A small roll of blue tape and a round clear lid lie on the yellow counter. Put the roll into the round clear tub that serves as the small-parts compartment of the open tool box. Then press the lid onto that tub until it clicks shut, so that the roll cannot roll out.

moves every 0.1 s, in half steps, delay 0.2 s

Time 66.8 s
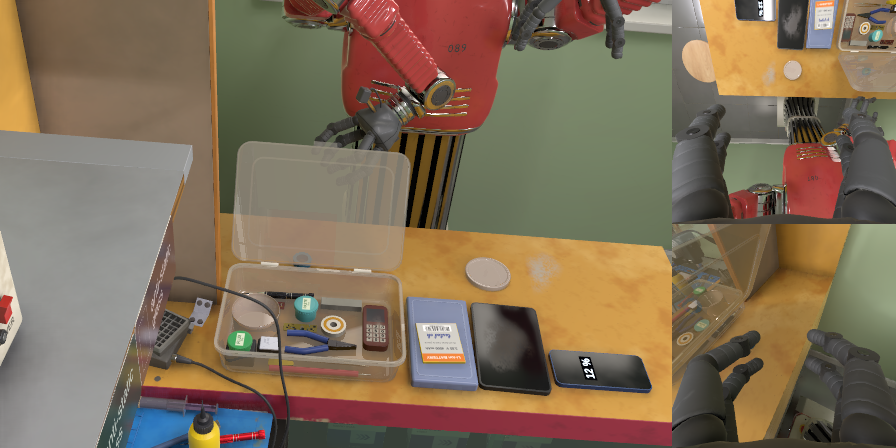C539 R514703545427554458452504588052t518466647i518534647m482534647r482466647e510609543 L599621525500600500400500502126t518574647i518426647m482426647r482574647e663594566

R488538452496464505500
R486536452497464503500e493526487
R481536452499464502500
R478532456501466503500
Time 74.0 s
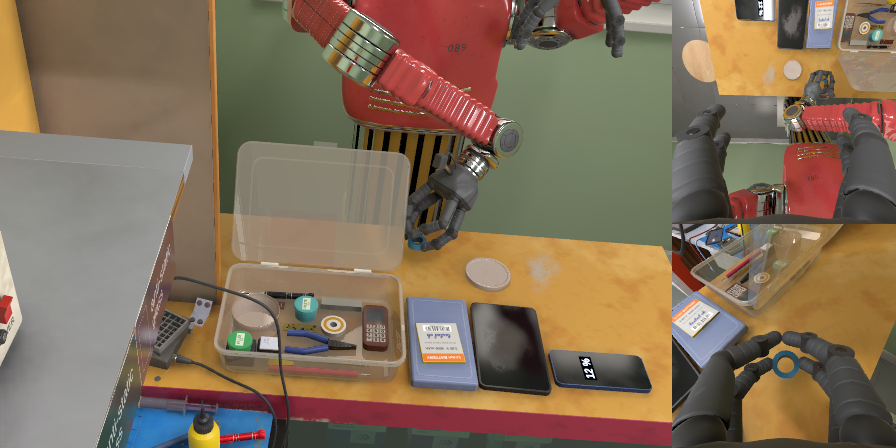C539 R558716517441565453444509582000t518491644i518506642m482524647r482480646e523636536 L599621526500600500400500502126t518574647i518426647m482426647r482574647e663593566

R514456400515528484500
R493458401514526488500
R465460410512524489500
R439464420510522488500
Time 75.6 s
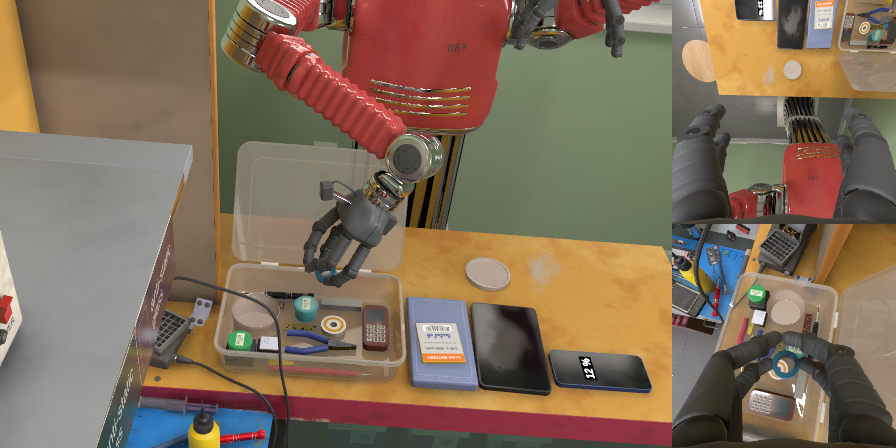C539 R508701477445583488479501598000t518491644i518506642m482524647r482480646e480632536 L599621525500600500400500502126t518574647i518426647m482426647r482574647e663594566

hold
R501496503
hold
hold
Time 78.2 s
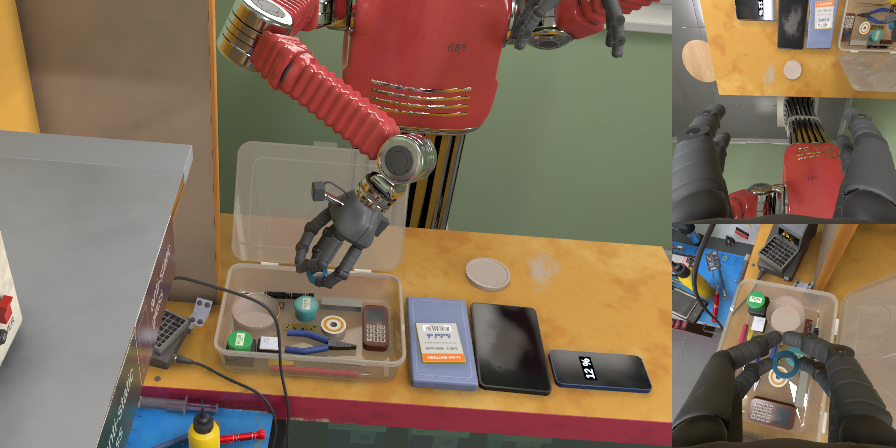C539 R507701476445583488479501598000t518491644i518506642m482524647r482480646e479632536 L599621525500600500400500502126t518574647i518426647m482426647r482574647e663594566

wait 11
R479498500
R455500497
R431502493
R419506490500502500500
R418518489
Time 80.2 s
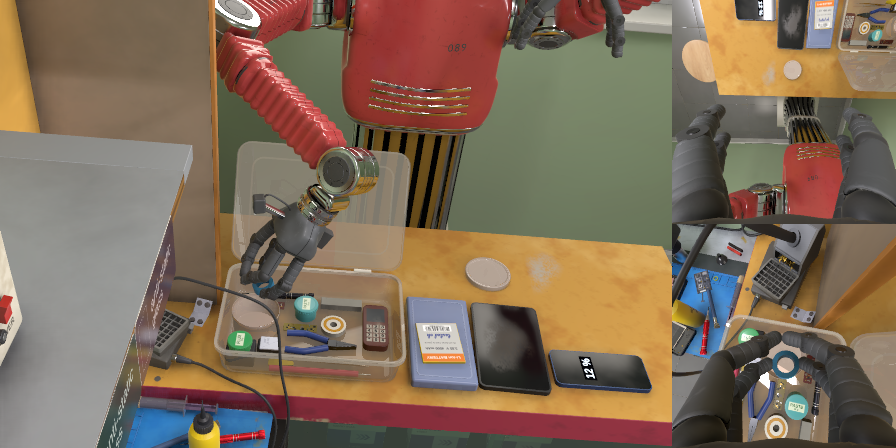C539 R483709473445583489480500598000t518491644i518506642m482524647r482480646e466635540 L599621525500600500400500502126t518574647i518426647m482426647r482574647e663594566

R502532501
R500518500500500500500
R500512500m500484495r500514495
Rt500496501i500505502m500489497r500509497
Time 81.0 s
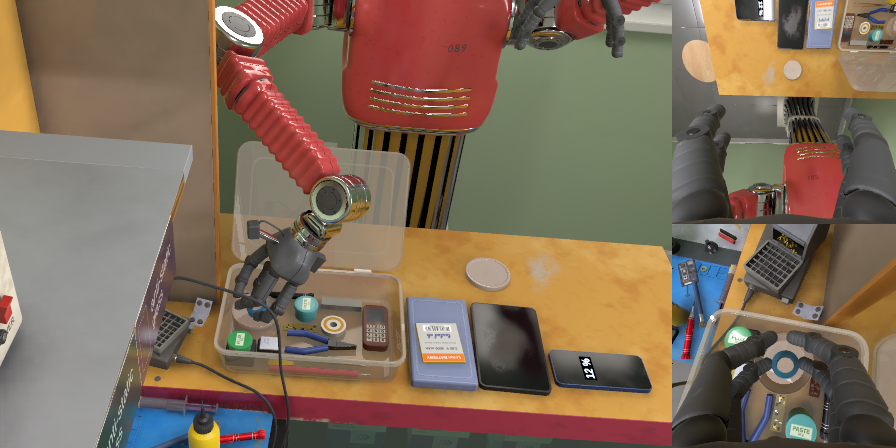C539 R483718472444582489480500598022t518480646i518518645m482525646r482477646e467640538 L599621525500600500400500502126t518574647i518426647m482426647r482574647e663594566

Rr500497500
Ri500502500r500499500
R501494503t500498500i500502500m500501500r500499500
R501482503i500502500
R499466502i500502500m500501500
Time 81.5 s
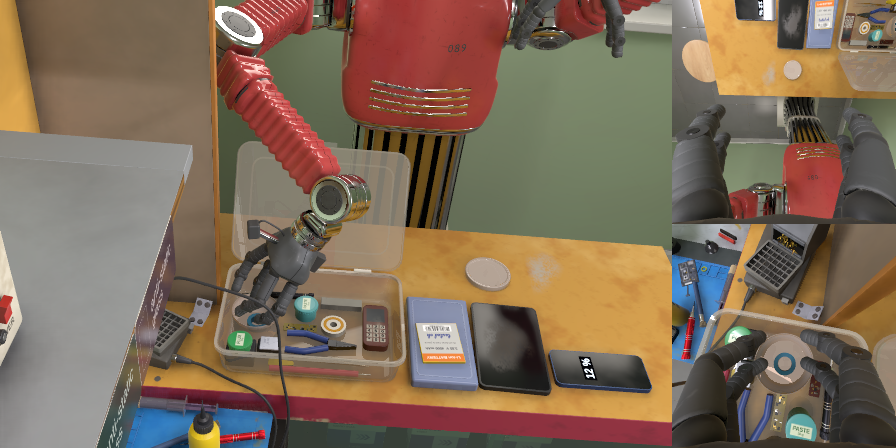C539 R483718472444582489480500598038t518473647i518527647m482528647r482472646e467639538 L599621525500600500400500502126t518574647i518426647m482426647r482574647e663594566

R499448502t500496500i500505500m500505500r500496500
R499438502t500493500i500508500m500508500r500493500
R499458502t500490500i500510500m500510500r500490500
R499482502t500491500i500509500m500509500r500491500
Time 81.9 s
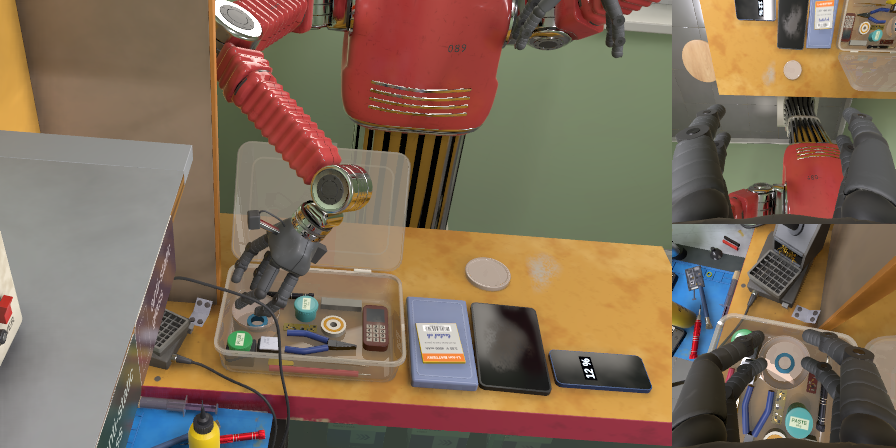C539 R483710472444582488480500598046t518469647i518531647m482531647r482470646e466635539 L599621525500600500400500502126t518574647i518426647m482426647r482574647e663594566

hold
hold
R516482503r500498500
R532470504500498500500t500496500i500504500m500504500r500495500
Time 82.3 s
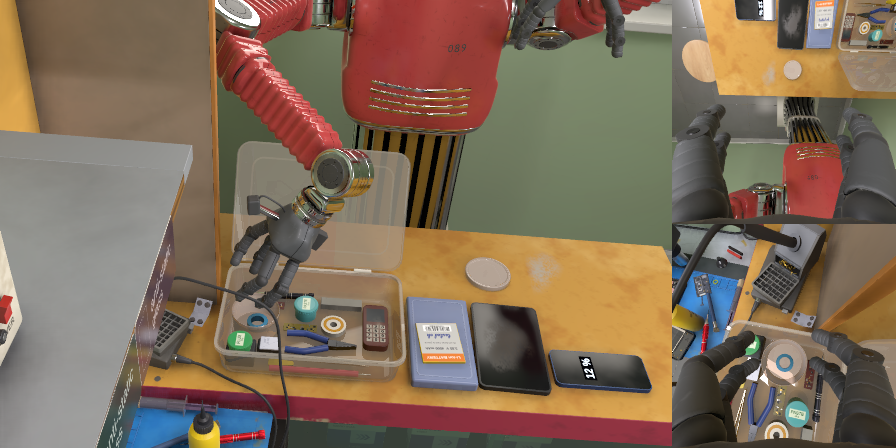C539 R483706472444582489480500598065t518459647i518540647m482540647r482460646e466634540 L599621525500600500400500502126t518574647i518426647m482426647r482574647e663594566

R564470503501490498500t500493500i500508500m500508500r500492500
R589480504501482496500t500490500i500510500m500510500r500490500
R601490504502478494500t500490500i500511500m500511500r500489500
R601496504502476494500t500489500i500511500m500511500r500489500
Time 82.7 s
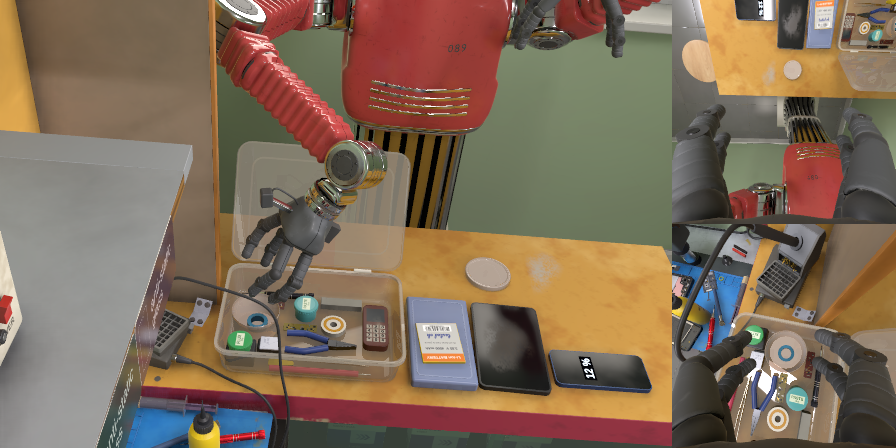C539 R493702473446583486475500597076t518454647i518546647m482546647r482454647e472631538 L599621525500600500400500502126t518574647i518426647m482426647r482574647e663594566

R603502505502476494500i500508500m500508500r500492500
R601502506502476494500e554498487
R602506508502476494500
R601506510501476496500
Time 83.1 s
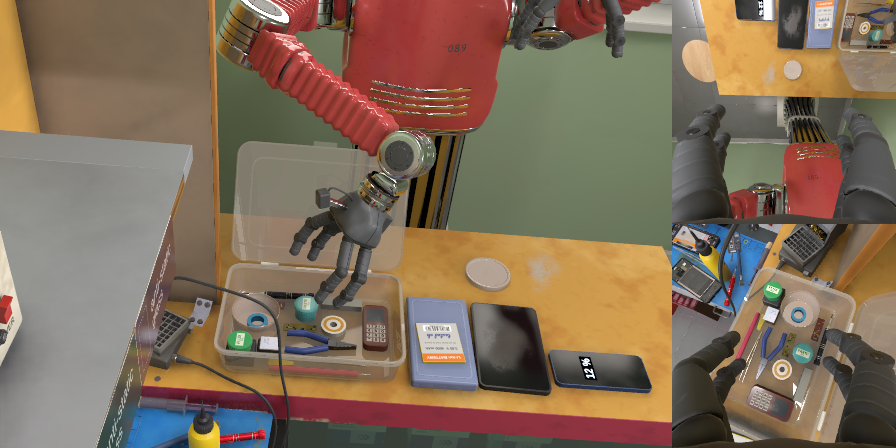C539 R515702473452585479459500591100t518442647i518558647m482557647r482442647e483631535 L599621525500600500400500502126t518574647i518426647m482426647r482574647e663594566

R601506512501474496500
R602506515501472496500
R599508518501474498500
R601510525500472500500
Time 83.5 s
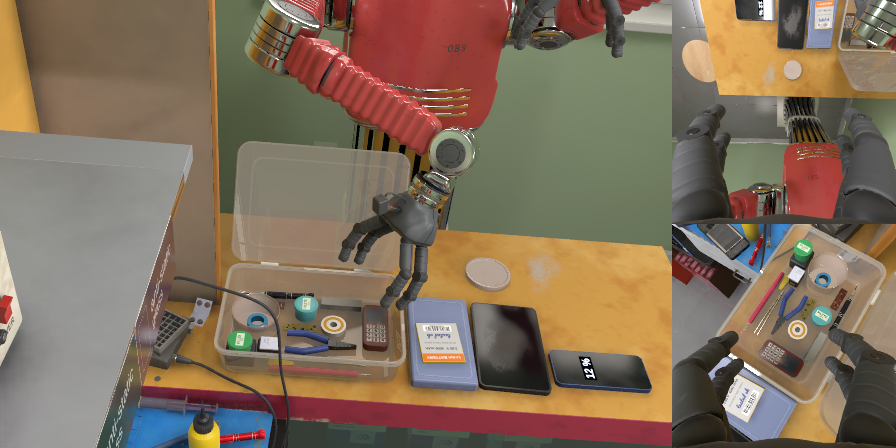C539 R537704475459587472443500582101t518441647i518558647m482558647r482441647e495633534 L599621525500600500400500502126t518574647i518426647m482426647r482574647e663594566

R599510533500468500500
R592512541497466501500
R584516553496466501500
R577522563495466503500
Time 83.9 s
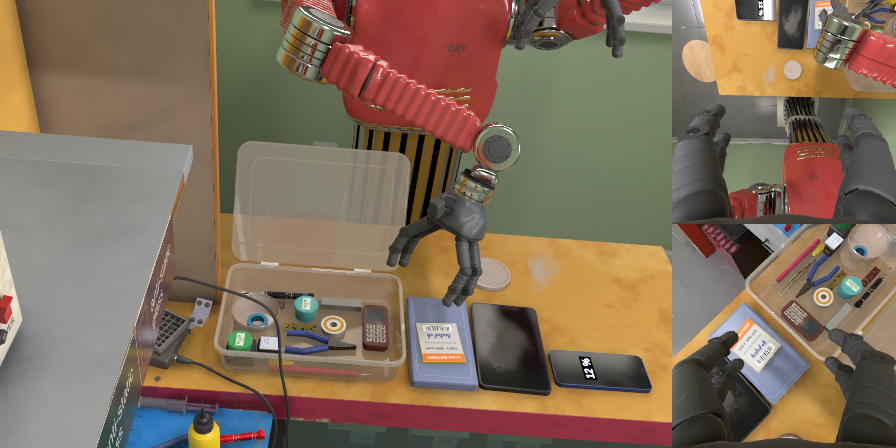C539 R559707481466587464426500567101t518441647i518558647m482558647r482441647e507634534 L599621525500600500400500502126t518574647i518426647m482426647r482574647e663594566

R571528570495468503500
R565532574495470503500
R561536575495474503500
R555538573495478503500
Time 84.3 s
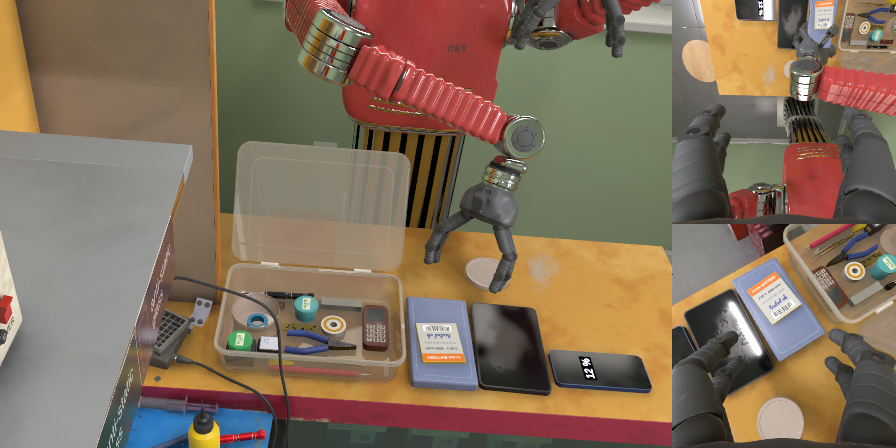C539 R575712494475585453412500547101t518441647i518558647m482558647r482441647e514635535 L599621525500600500400500502126t518574647i518426647m482426647r482574647e663594566

R546534560496482501500
R538526547497486501500e539510508
R525518533
R516510522500496500500
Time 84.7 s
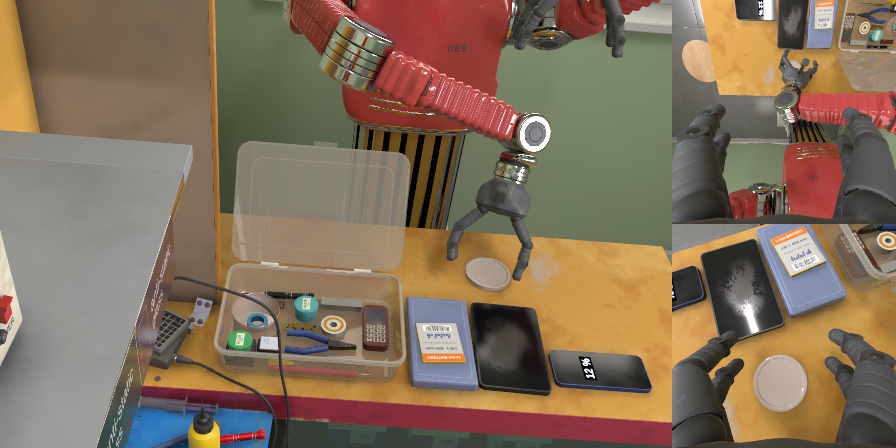C539 R586720508482583447406500533101t518441647i518558647m482558647r482441647e523638536 L599621525500600500400500502126t518574647i518426647m482426647r482574647e663594566

R507504513
R503500505
hold
hold
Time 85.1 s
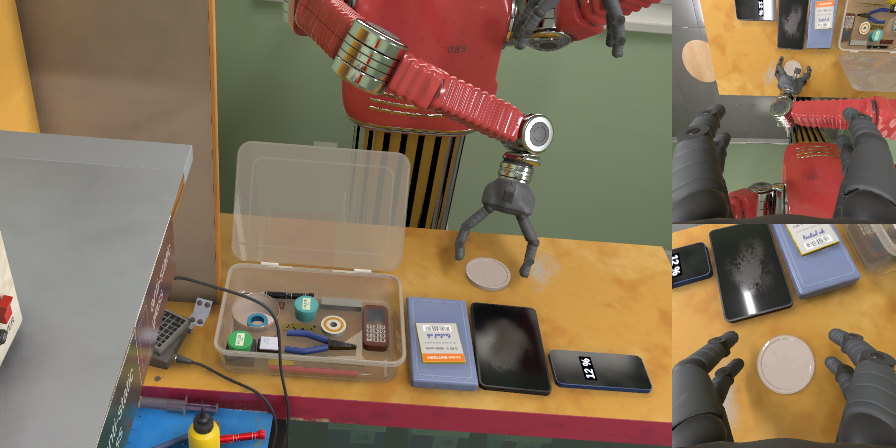C539 R589723512483582446405500530101t518441647i518558647m482558647r482441647e525639537 L599621525500600500400500502126t518574647i518426647m482426647r482574647e663594566

R497510501
R495520503498498499500
R496520501
R497514501t500503500i500500499m500499500r500501500
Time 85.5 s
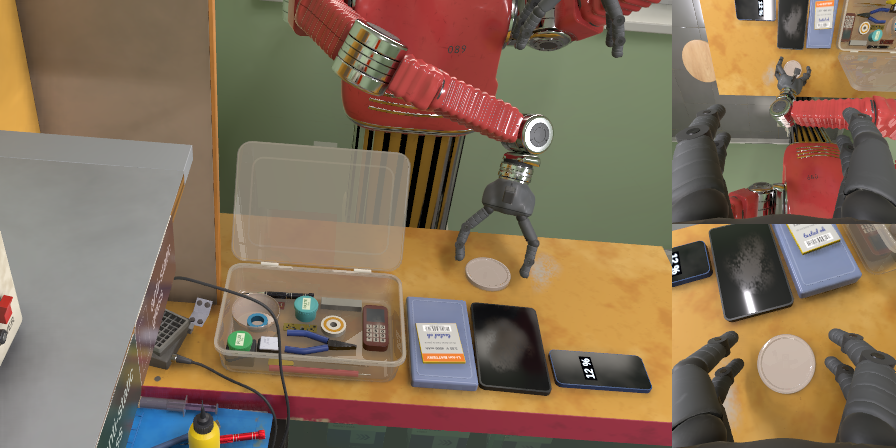C539 R589725512483582446405500530101t518441647i518558647m482558647r482441647e525640537 L599621526500600500400500502126t518574647i518426647m482426647r482574647e663594566

R499510502t500506500i500496500m500496500r500505500
R501508503t500509500i500493500m500492500r500508500
Rt500510500i500490500m500490500r500510500
Ri500489500m500488500r500511500
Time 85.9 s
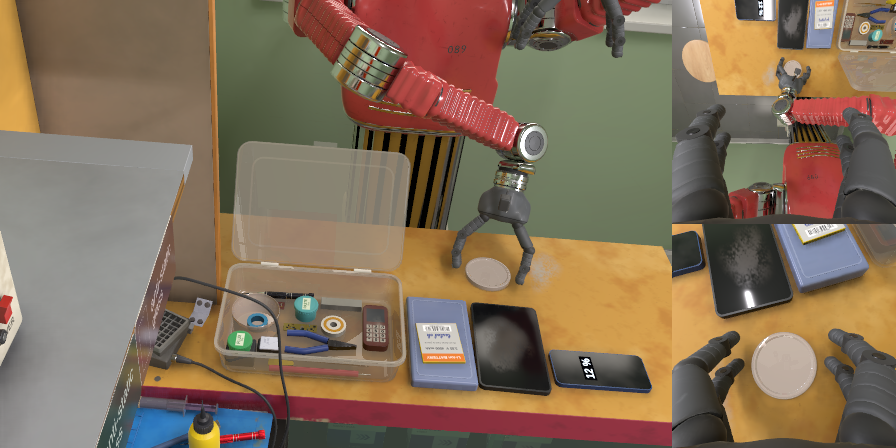C539 R588728512483582445404500529095t518446647i518556647m482556647r482444647e526642536 L599621525500600500400500502126t518574647i518426647m482426647r482574647e663594566

R500500500t500505500i500489500m500488500r500512500
Rt500504500i500490500m500488500r500511500
Rt500505500i500495500m500500501r500499500
Rt500506500i500496500r500499500
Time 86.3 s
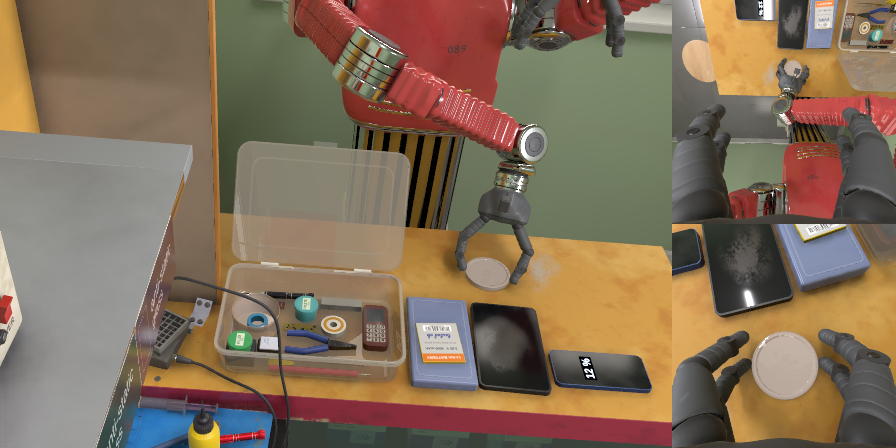C539 R589728512483582445404500529073t518455647i518543647m482550646r482452646e526642536 L599621526500600500400500502126t518574647i518426647m482426647r482574647e663594566

Rt500496500i500497500m500496500r500504500
Rt500498500i500492499m500490500r500511500
Rt500502499i500488498m500484499r500517499
Rt500506499i500489498m500483499r500517499
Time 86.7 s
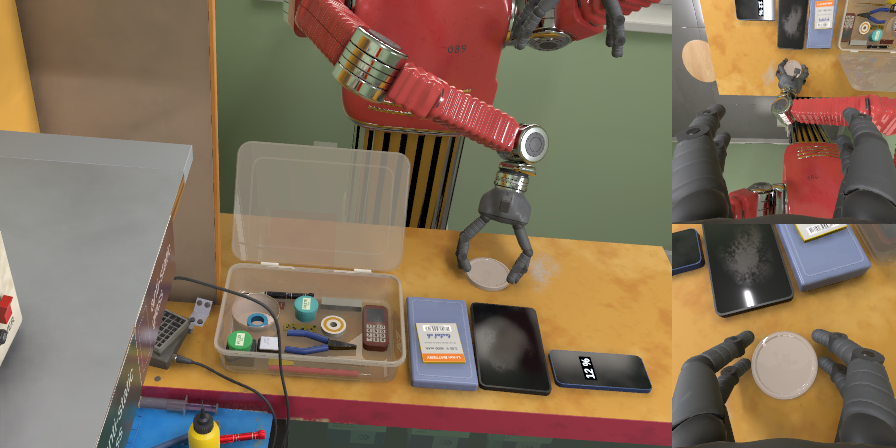C539 R589728512483582445404500530065t518457647i518538647m482550647r482451646e526642537 L599621526500600500400500502126t518574647i518426647m482426647r482574647e663594566

hold
Rm500484500
R499498502i500499500
R499488502
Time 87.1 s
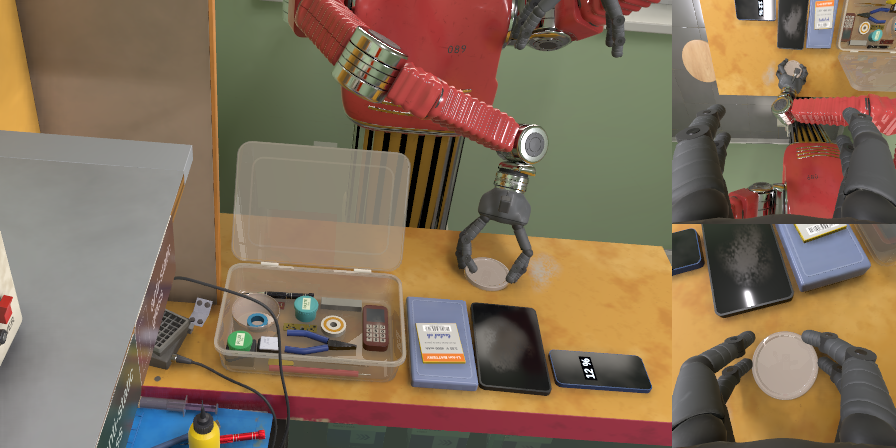C539 R589728512483582445404500529049t518462646i518526645m482549646r482453646e526642536 L599621526500600500400500502126t518574647i518426647m482426647r482574647e663594566

R498472499
R495452494500502500500
R487440488500504500500
R468440463503510499500
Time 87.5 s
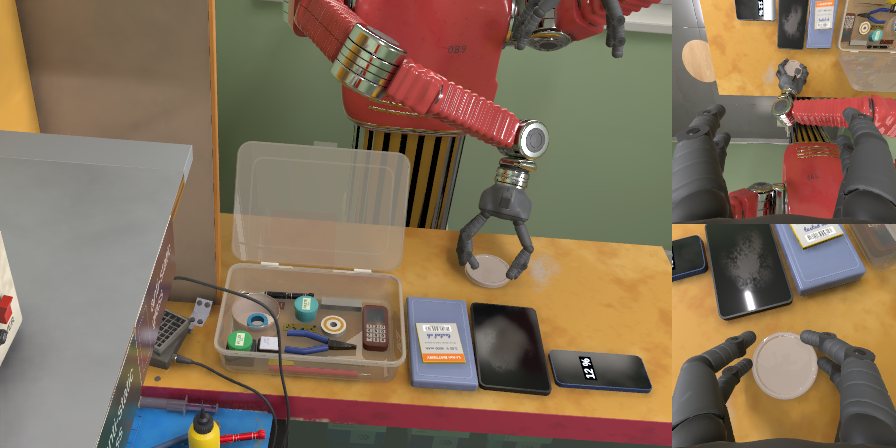C539 R588723512483582446405500530048t518462646i518526645m482549647r482453646e524639536 L599621525500600500400500502126t518574647i518426647m482426647r482574647e663594566

R450446439505518497500
R439456425505524497500
R440460423505526497500
R438464424505530497500
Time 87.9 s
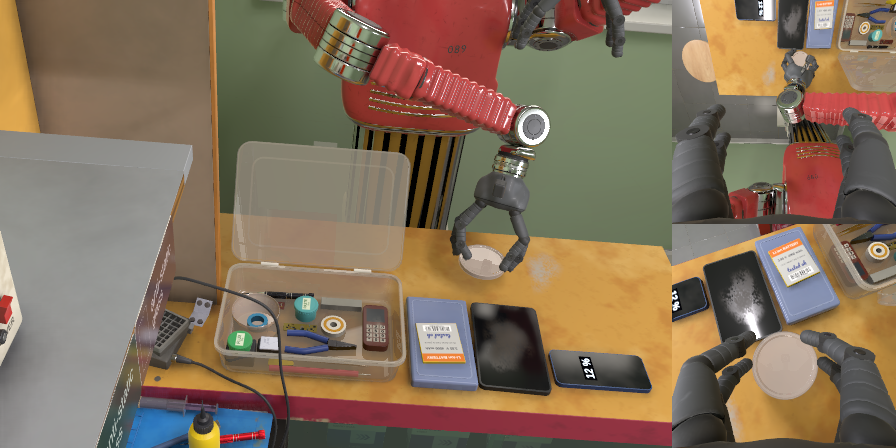C539 R579712500478584450409501541048t518462646i518526645m482549647r482453646e515634535 L599621525500600500400500502126t518574647i518426647m482426647r482574647e663594566

R431468426505532497500
R423476437505534497500
R415482444503536497500
R407486455501536498500
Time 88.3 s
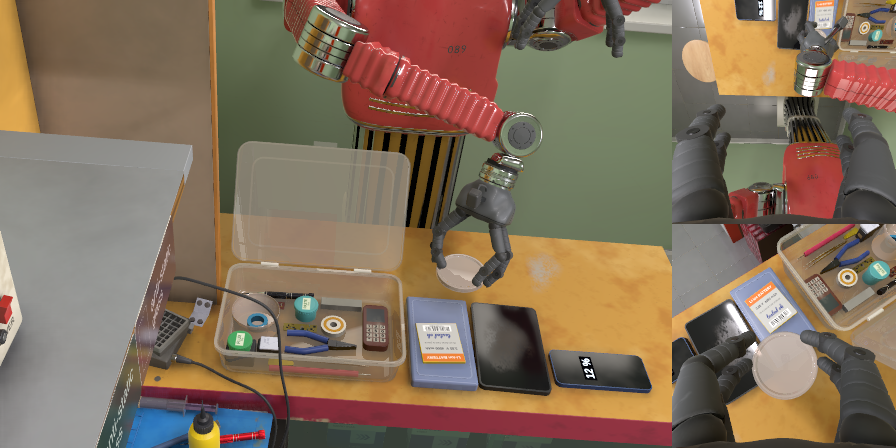C539 R564706485470586460420500561048t518462646i518526645m482549647r482453646e507633534 L599621525500600500400500502126t518574647i518426647m482426647r482574647e663594566

R404490466500534500500
R400492478499530502500
R400492484499528502500e446490504
R397490489497528503500
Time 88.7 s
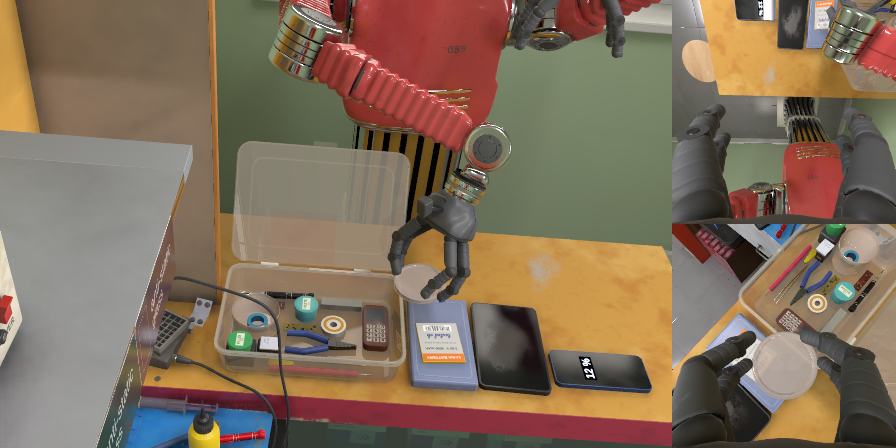C539 R544705477461587469438500579048t518462646i518526645m482549647r482453646e497634533 L599621525500600500400500502126t518574647i518426647m482426647r482574647e663594566

R398490492496526505500
R399494496495524509500
R399492496495526511500
R396494497495526511500
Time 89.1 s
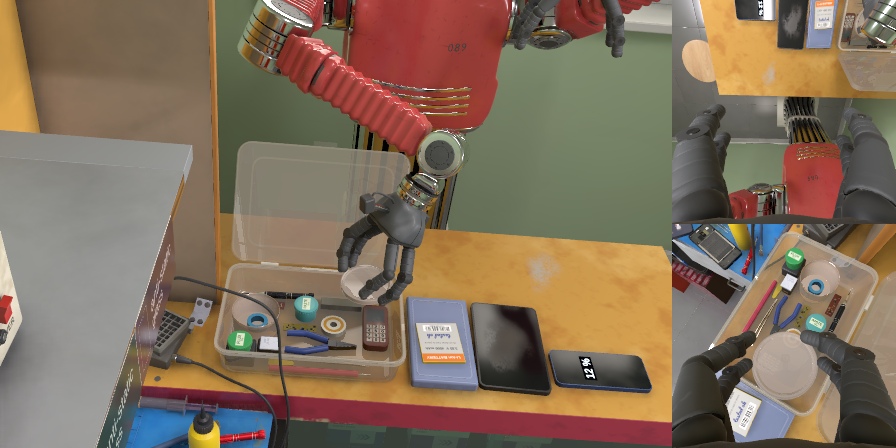C539 R522703474453585476455500589048t518462646i518526645m482549647r482453646e485632535 L599621525500600500400500502126t518574647i518426647m482426647r482574647e663594566

R398496498493526510500
R399500500492528512500
R401506501491526514500
R416518501494518513500
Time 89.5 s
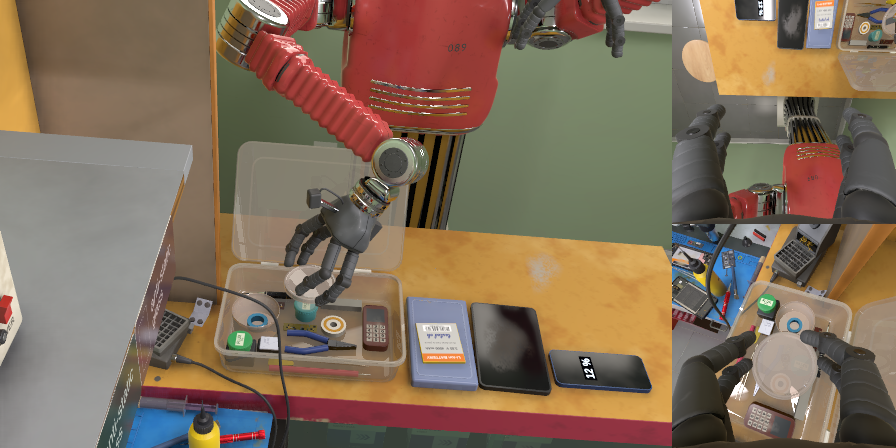C539 R499703473442579482473502596048t518462646i518526645m482549647r482453646e475632537 L599621525500600500400500502126t518574647i518426647m482426647r482574647e663594566

R435528501495508509500
R466532502
R487530502
R499522502
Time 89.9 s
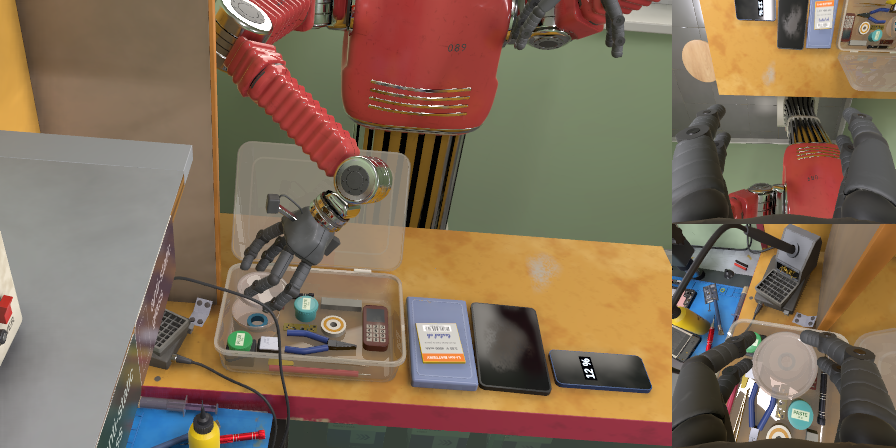C539 R485709473436575484481504598048t518462646i518526645m482549647r482453646e470635538 L599621525500600500400500502126t518574647i518426647m482426647r482574647e663594566

R501514503
R501506503
hold
hold
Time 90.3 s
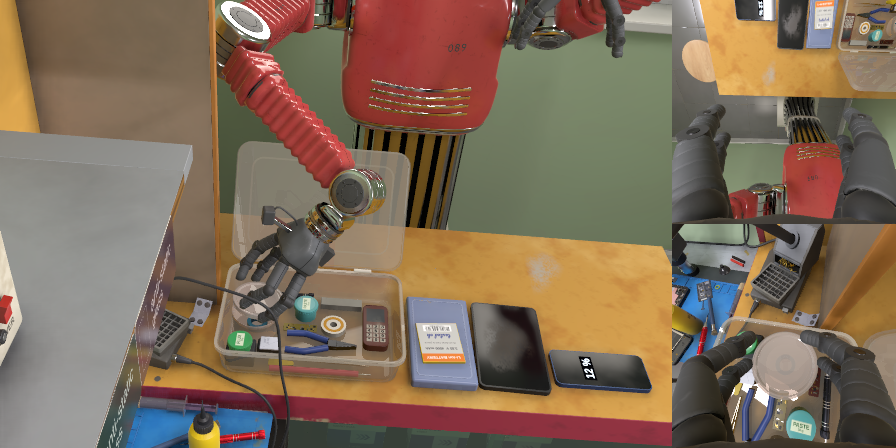C539 R485713473436575484481504598048t518462646i518526645m482549647r482453646e470637538 L599621525500600500400500502126t518574647i518426647m482426647r482574647e663594566

hold
R502504501500498500500
R504512501
R503512503
R499506502
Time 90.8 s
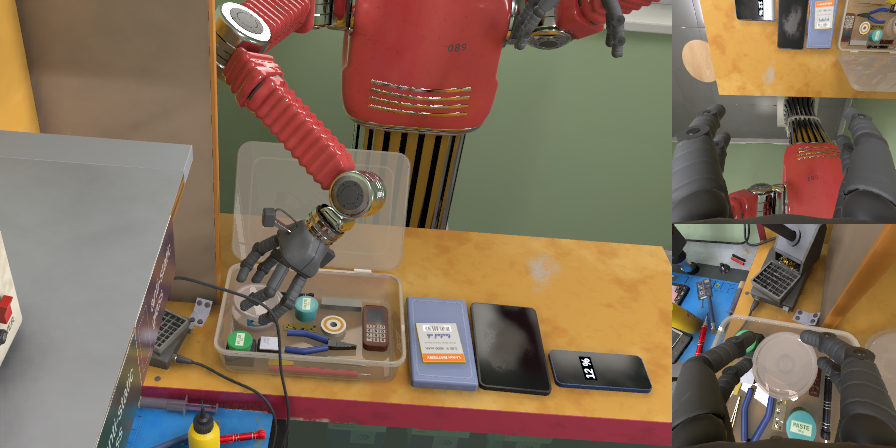C539 R485715473436575484480504598048t518462646i518526645m482549647r482453646e470638537 L599621525500600500400500502126t518574647i518426647m482426647r482574647e663594566

R496500499
R492498498e499494502
R492496498
R494496498
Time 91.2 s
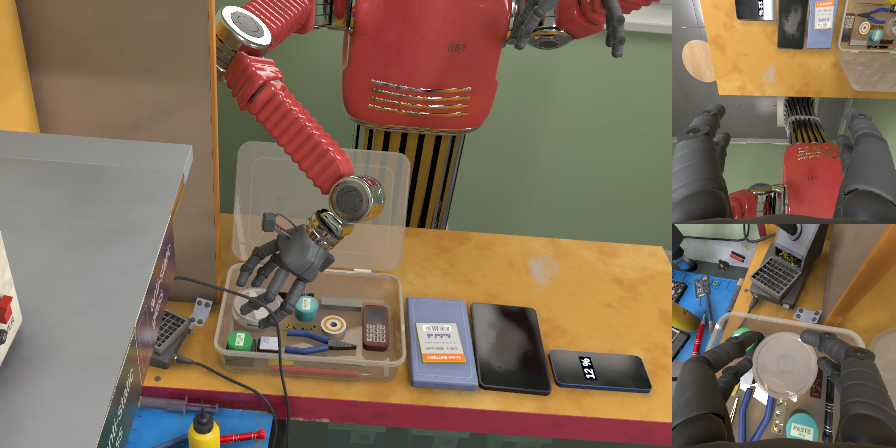C539 R484716473436575484480504598048t518462646i518526645m482549647r482453646e470638537 L599621525500600500400500502126t518574647i518426647m482426647r482574647e663594566

R496496499
R498498499501500498500
R498500499504500493500
R496500499505500489500
